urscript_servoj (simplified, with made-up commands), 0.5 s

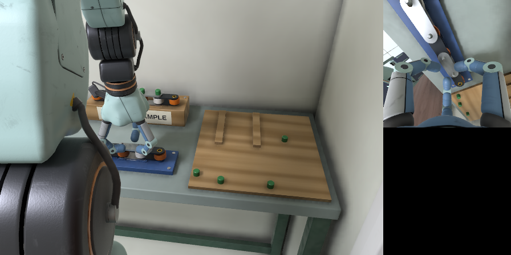R joints -10 20 131 -6 20 72, 356 62 894, 5 0 -100, 54 -84 3, 30, tips 0 -22 132, 20 12 133, -20 12 133. Torso joints 285. Base. Camera -169 -153 1326, 81 13 -57, 15 -99 -1
servoj([-0.1702, 0.3408, 2.2803, -0.0983, 0.3436, 1.2652])
rq_move(201)
set_thumb([0.000, -0.022, 0.132])
set_index([0.020, 0.012, 0.133])
set_middle([-0.020, 0.012, 0.133])
set_torso([0.285])
set_base([0.000, 0.000, 0.0000])

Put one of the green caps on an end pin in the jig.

servoj([-0.0209, 0.2857, 2.3063, -0.0021, 0.3907, 0.6637])
rq_move(212)
set_thumb([0.000, -0.020, 0.133])
set_index([0.017, 0.011, 0.133])
set_middle([-0.017, 0.011, 0.133])
set_base([0.000, 0.000, -0.0001])
